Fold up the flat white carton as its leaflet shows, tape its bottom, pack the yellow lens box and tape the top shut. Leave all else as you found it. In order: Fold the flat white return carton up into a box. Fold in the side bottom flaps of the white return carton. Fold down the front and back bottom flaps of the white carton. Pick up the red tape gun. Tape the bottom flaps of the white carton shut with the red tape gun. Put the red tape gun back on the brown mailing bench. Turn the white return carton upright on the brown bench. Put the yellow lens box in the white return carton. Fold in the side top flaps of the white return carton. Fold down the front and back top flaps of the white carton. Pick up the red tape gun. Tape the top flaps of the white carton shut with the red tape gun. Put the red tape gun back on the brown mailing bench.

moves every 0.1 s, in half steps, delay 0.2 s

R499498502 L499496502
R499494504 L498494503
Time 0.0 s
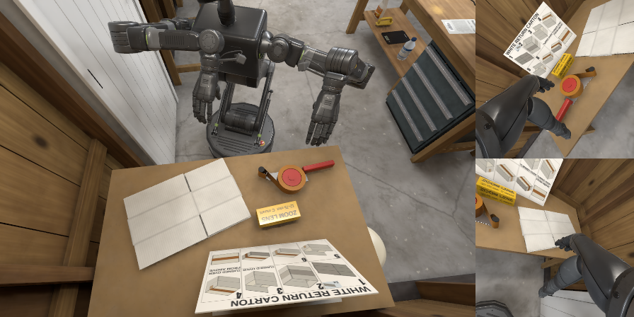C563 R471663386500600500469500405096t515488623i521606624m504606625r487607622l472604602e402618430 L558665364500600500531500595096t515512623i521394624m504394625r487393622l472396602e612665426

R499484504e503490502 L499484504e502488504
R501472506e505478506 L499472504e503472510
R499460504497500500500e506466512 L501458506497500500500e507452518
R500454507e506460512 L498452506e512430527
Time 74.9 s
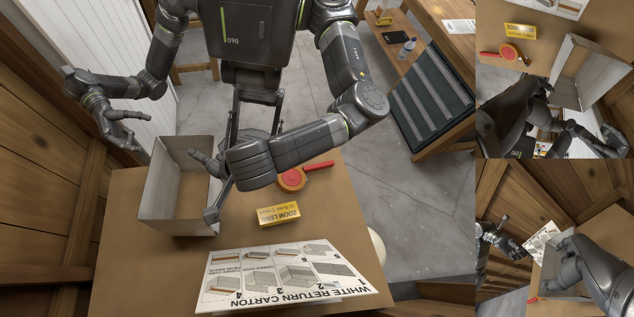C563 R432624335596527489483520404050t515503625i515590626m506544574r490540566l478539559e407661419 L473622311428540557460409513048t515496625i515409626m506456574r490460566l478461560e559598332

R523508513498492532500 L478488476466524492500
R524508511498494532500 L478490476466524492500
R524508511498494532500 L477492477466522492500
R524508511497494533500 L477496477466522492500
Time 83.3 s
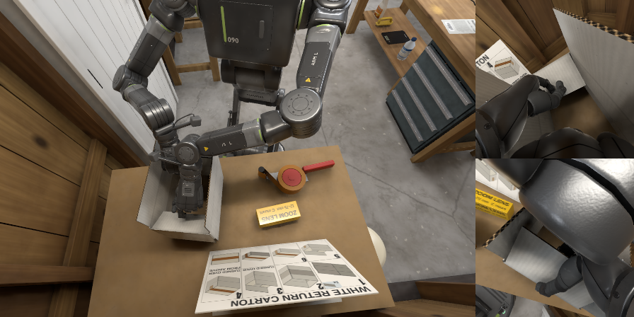C563 R453672332516596521500521402022t525494622i519527579m505535572r491532567l480534562e398645404 L451681302486599501505500600000t551426597i521422625m506465572r491467567l480466562e535612337

R500502503t493515501
R503500502
R502498504t492514501 Lt501500500
R503500502 Lt501500500
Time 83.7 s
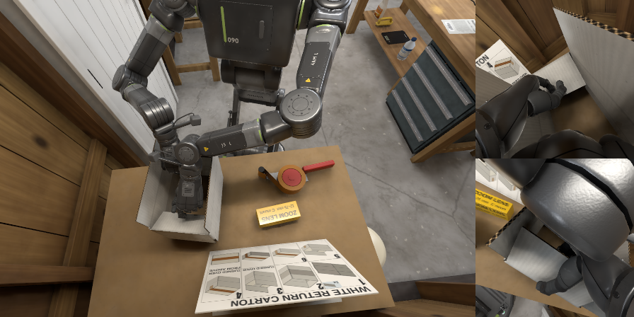C563 R453671332516596521500521402020t524497622i519528579m505535572r491532567l480534562e398645405 L451681302486599501505500600000t552426596i521422625m506465572r491467567l480466562e535612337

hold
hold
R501490511485502503500 L503480487t501500499
R500476520472504506500 L504458472499498502500
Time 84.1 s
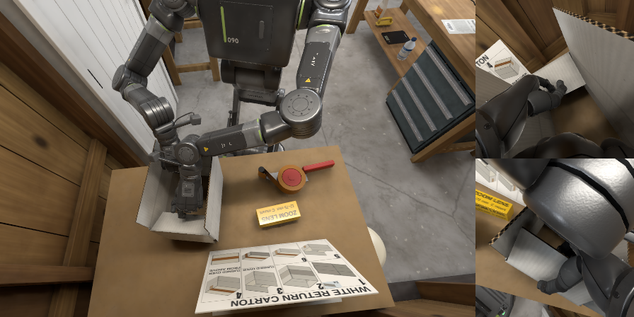C563 R453671332516597520500521402019t523498623i519528579m505535572r491532567l480534562e398645405 L451681302486599501505500600000t553426596i521422625m506465572r491467567l480466562e535612337

R500458520475504506500 L503436460499498502500e502466494
R503446515485502503500 L503432457e496460495
R504438508490502503500 L502434448
R504438505492502501500 L499446442t501499499
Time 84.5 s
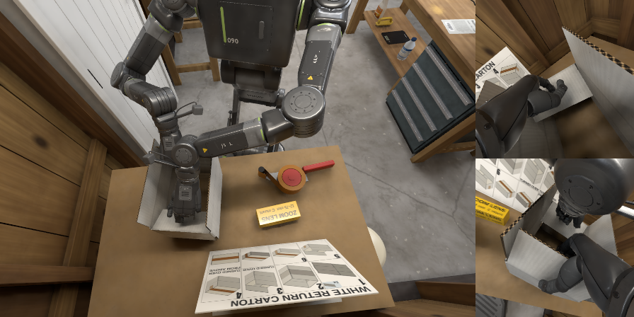C563 R452665335514599506497507400017t521500623i518529580m505535572r491532567l480534562e395644409 L451671295486599500504500600000t554426595i521423625m506465572r491467567l480466562e535606336

R503444502490502500500 L499472442
R503456500490500500500 L500502447e476524512
R502474497 L502538471t501500500e480546513
R502486494497500500500 L502556491t501500500e486558515
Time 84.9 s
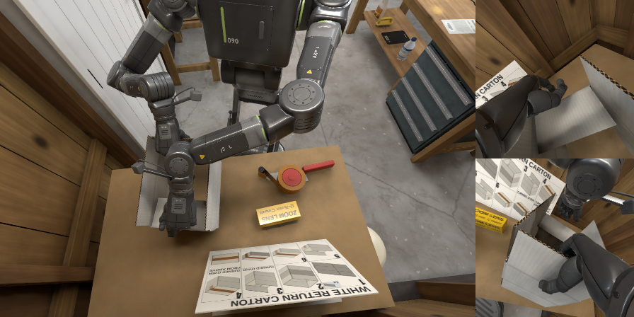C563 R452655335514599500496500400017t520500623i518529580m505535572r491532567l480534562e394642407 L450665283486599501504500600000t555425594i521422625m506465572r491467567l480466562e532605337

R504496495 L503546502e494544511
hold
Lt501500499
hold
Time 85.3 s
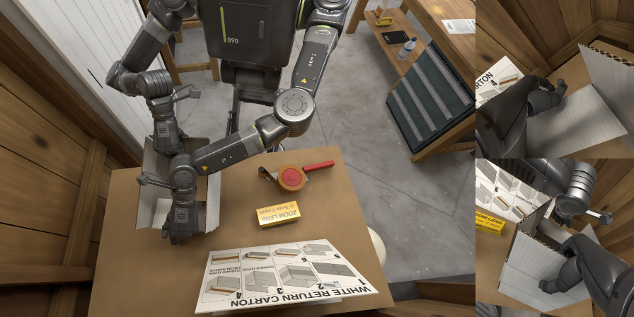C563 R452653334514599499496499400017t520500623i518529580m505535572r491532567l480534562e394641406 L450673282486599501504500600000t556426594i521422625m506465572r491467567l480466562e531613339

hold
R500528500
R501556498 Lt498500501
R501568498
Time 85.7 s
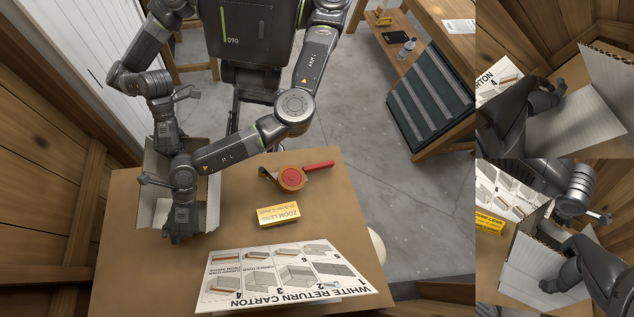C563 R452655334514599499496499400017t520500623i519529580m505535572r491532567l480534562e394642407 L450673282486599500504500600000t556426593i521422625m506465572r491467567l480466562e531613339

R501554498499500502500
R503536500 Lt499501501
R503520502 Lt499501501
Rr499501499
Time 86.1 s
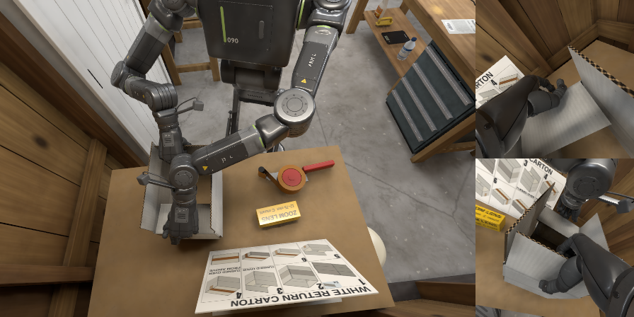C563 R452666333513599499496499400017t520500623i519529580m505535572r491532568l480534562e395646412 L450673282486599500504500600000t554426594i521422625m506465572r491467567l480466562e531613339

R502500501 Lt499500501
hold
hold
Rt511490500i500500505
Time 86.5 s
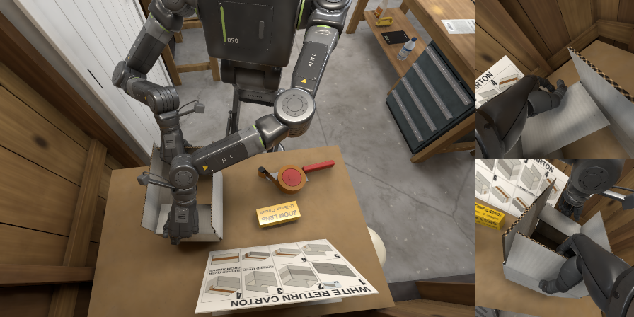C563 R452668333513599499496499400017t520500623i519529580m505535572r490533567l480534562e395647412 L450673282486599500504500600000t553426595i521422625m506465572r491467567l480466562e531613339

Rt515495501i501500506 Lt501500499
Rt516501501i501501506
Rt512502499i500501505m500501500
Rt507497498i500499504
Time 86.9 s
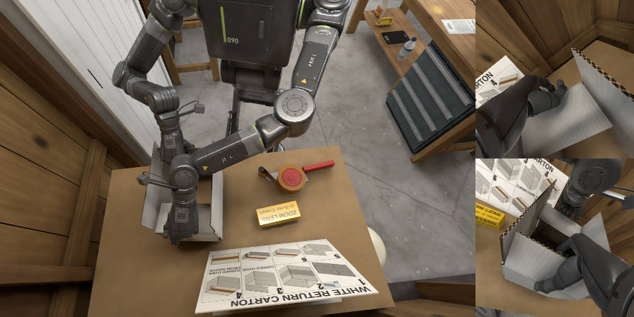C563 R452667333513599498496499400023t533494624i519529586m505535572r490533567l480534562e395647412 L450673282486599500504500600000t554426595i521422625m506465572r491467567l480466562e531613339

R502498501t507490495
Rt505487495i500499503 Lt501499499
Rt497492499i500501505
Rt490498502i500502506
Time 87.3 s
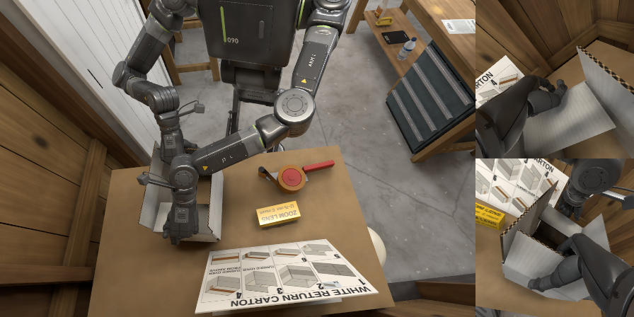C563 R452667333513599498496499400029t543488620i519528590m505536572r490533567l480534562e395647412 L450673282486599500504500600000t554426594i521422625m506465572r491467567l480466562e531613339

Rt488502503i500503506 Lt501500500
Rt491502502 Lt501500500
Rt494501501
hold
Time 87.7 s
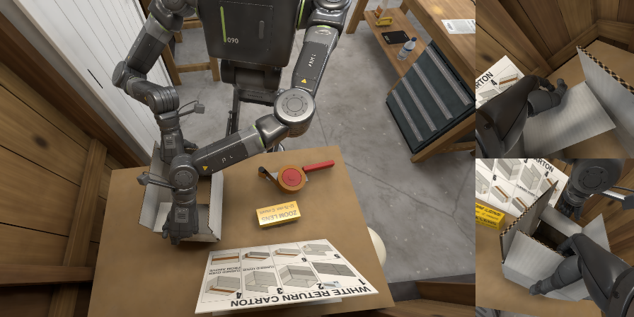C563 R452668333513599498496499400032t531486622i519531597m505536572r490533567l480534562e395647412 L450673282486599500504500600000t556426594i521422625m506465572r491467567l480466562e531613339

R503480502 Lt501500499
R503448500
R503424502 Lt500501500
R505422514 Lt498500501
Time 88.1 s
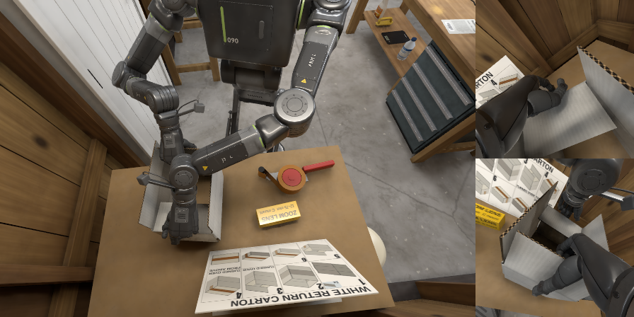C563 R452664333513599498496499400032t528486622i519531597m505536572r490533567l480534562e395645411 L450673282486599500504500600000t557426593i521422625m506465572r491467567l480466562e531613339

R505442519
R503468512 Lt498500501
R501490506 Lt498500501
Lt498500501
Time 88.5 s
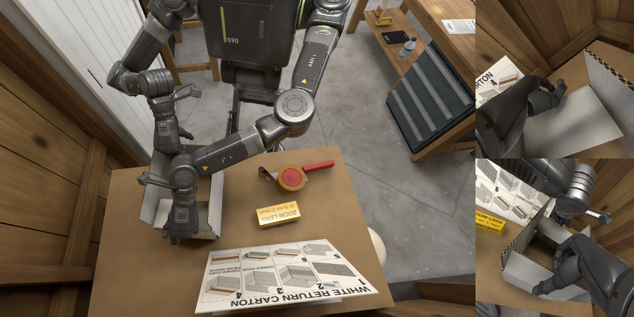C563 R453652335513599498496499400032t528486622i519532598m505536572r490533567l480534562e394642406 L450673282486599500504500600000t555426594i521422625m506465572r491467567l480466562e531613339

hold
Rt498511502i500499495
Rt489517502i500498495
Rt487514502i500499495
Rt489504500i500499495 Lt501500500
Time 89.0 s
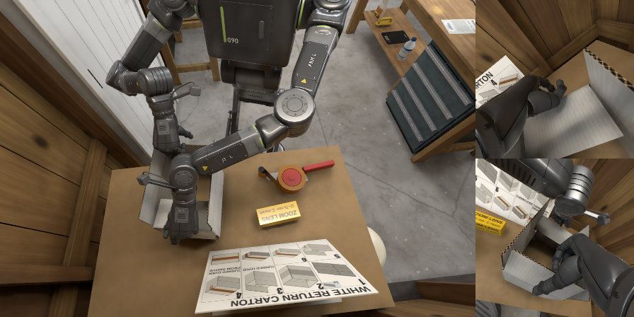C563 R452652335513599499496499400024t525495624i519531594m505536572r490533567l480534562e394641407 L450673282486599500504500600000t553426595i521422625m506465572r491467567l480466562e531613339

Rt495501500
Rt499502500i500500496
Rt500505500i500500496 Lt501500500
Rt501506500i500501496
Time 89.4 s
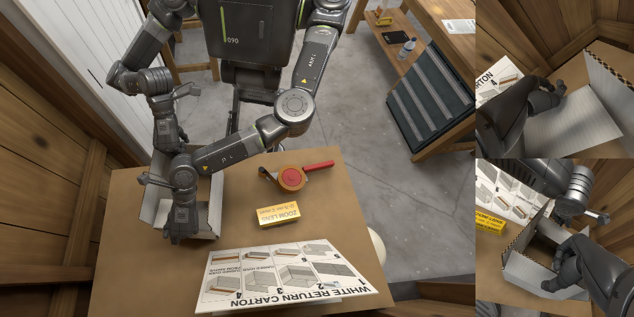C563 R452652335513599499496499400017t514501625i519530589m505536572r490533567l480534562e394641407 L450673282486599500504500600000t554426595i521422625m506465572r491467567l480466562e531613339

Rt500505500i500501496
Ri500501496 Lt501500499
Ri500501496
Ri500501496
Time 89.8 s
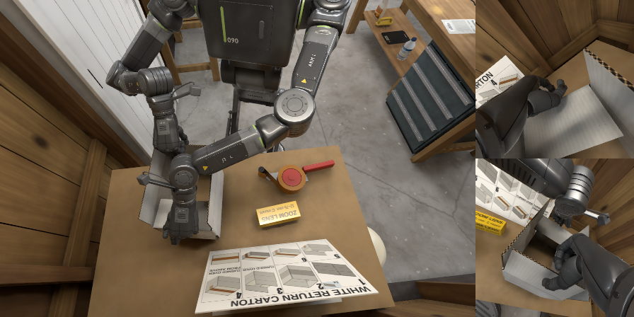C563 R452652335513599499496499400011t515508625i519531583m505536572r490533567l480534562e394641407 L450673282486599500504500600000t555426595i521422625m506465572r491467567l480466562e531613339

Ri500501496
Ri500501496 Lt501500499
R506498502i500501496 L508480503
R509498505500498500500i500501497 L515450507
R512498504i500502497 L518438516
R508498503i500502497 L515456537
